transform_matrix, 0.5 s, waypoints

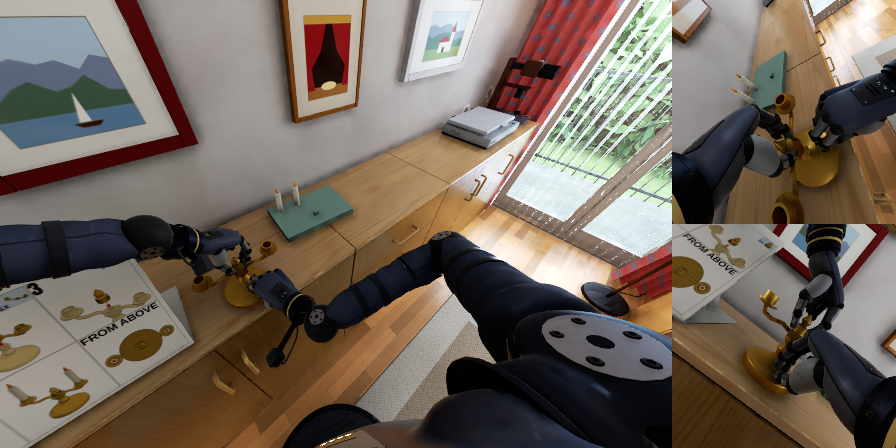R 485 61 40, 56 33 -76, 65 38 65, 2, tips 15 39 124, 23 56 125, 7 56 125, -10 40 66, -21 39 60. L 532 89 116, 0 0 -100, -59 81 0, 18, tips 16 -30 124, 24 -63 125, 6 -62 125, -10 -43 56, -22 -42 51. Base. Camera 141 -4 592, 64 -29 -71, -39 -92 2
right matrix: -0.508 0.653 0.562 0.485 0.862 0.382 0.334 0.061 0.004 0.654 -0.757 0.040; gripper: 0.002; thumb: 0.015 0.039 0.124; index: 0.023 0.056 0.125; middle: 0.007 0.056 0.125; ring: -0.010 0.040 0.066; little: -0.021 0.039 0.060
left matrix: -0.808 -0.589 0.001 0.532 -0.589 0.808 0.002 0.089 -0.002 0.001 -1.000 0.116; gripper: 0.018; thumb: 0.016 -0.030 0.124; index: 0.024 -0.063 0.125; middle: 0.006 -0.062 0.125; ring: -0.010 -0.043 0.056; little: -0.022 -0.042 0.051
base: 0.000 0.000 0.000

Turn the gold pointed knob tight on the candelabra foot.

right matrix: -0.507 0.659 0.555 0.487 0.862 0.387 0.327 0.061 0.001 0.644 -0.765 0.030; gripper: 0.021; thumb: 0.014 0.019 0.127; index: 0.023 0.055 0.125
left matrix: -0.992 -0.128 0.004 0.536 -0.128 0.992 -0.009 0.090 -0.003 -0.010 -1.000 0.117; gripper: 0.003; thumb: 0.013 -0.050 0.117; index: 0.023 -0.053 0.121; middle: 0.006 -0.052 0.121; little: -0.021 -0.042 0.051
